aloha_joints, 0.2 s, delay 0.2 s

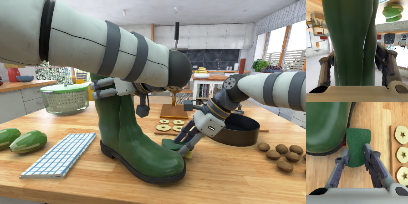R joints 143 16 54 61 -28 -59 112, 572 -26 933, 16 52 -84, 98 1 20, 36. L joints 162 2 50 80 -104 -100 110, 556 193 1113, 57 78 -25, -81 59 -2, 83. Torso joints 379. Camera 157 12 1187, 96 13 -26, 14 -99 0
[2.825, 0.042, 0.878, 1.404, -1.819, -1.744, 1.913, 0.69, 2.489, 0.272, 0.943, 1.061, -0.484, -1.033, 1.951, 0.30, 0.379]

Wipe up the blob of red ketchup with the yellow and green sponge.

[2.825, 0.042, 0.877, 1.411, -1.813, -1.748, 1.903, 0.61, 2.472, 0.232, 0.947, 1.008, -0.475, -1.047, 1.949, 0.27, 0.379]
